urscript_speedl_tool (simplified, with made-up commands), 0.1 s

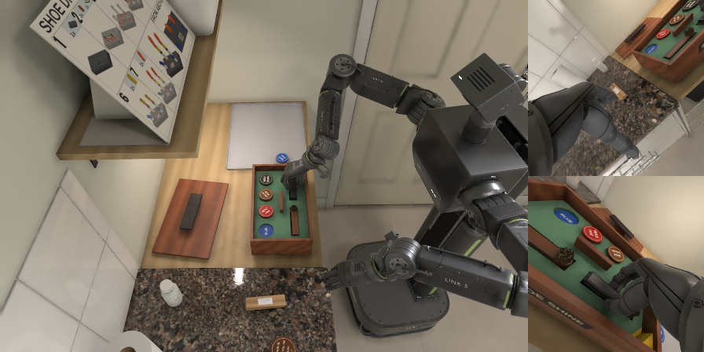R 71 1007 763, -2 100 -5, -100 -2 0, 18, tips 12 24 104, 20 55 105, 5 55 105, -8 35 47, -18 35 43. L 188 898 369, 0 100 0, 99 0 -11, 81, tips 13 10 103, 18 -89 104, 3 -90 105, -11 -90 102, -24 -88 86. Base. Camera 1088, -2 78 63, 100 3 0

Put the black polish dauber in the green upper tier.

right: speedl(in_tool([0.002, -0.001, -0.009, 0.00, 0.00, 0.00]), a=5)
right: rq_move(192)
right: set_thumb([0.000, -0.014, -0.001])
right: set_index([0.000, 0.000, 0.000])
right: set_middle([0.000, 0.000, 0.000])
right: set_ring([0.000, 0.000, 0.000])
right: set_little([0.000, 0.000, 0.000])
left: speedl(in_tool([0.000, 0.000, 0.000, 0.00, 0.00, 0.00]), a=5)
left: rq_move(0)
left: set_thumb([0.000, 0.000, 0.000])
left: set_index([0.000, 0.000, 0.000])
left: set_middle([0.000, 0.000, 0.000])
left: set_ring([0.000, 0.000, 0.000])
left: set_little([0.000, 0.000, 0.000])
set_base([0.000, 0.000, 0.00])
